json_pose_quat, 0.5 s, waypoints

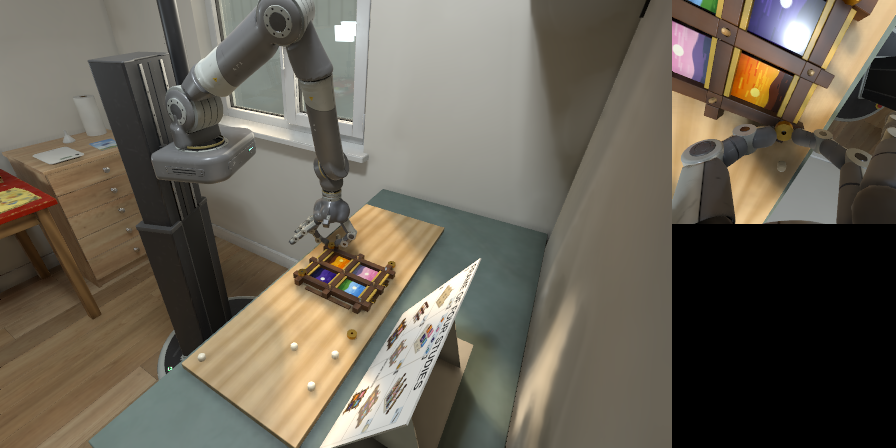R 444 18 64, 1 0 -100, -100 3 -1, 18, tips 0 -21 158, 30 126 156, 0 20 161, -30 126 155. Base. Camera 622 -885 729, -15 83 -54, 98 19 1
{"arm": {"position": [0.444, 0.018, 0.064], "rotation": [0.001, -0.695, 0.719, -0.002], "gripper": 0.018, "thumb": [0.000, -0.021, 0.158], "index": [0.030, 0.126, 0.156], "middle": [0.000, 0.020, 0.161], "ring": [-0.030, 0.126, 0.155]}, "base": [0.000, 0.000, 0.000]}

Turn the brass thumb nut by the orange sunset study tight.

{"arm": {"rotation": [0.000, -0.516, 0.856, 0.002], "gripper": 0.003, "thumb": [0.000, -0.009, 0.151], "index": [0.030, 0.126, 0.155], "middle": [0.000, -0.002, 0.149]}}
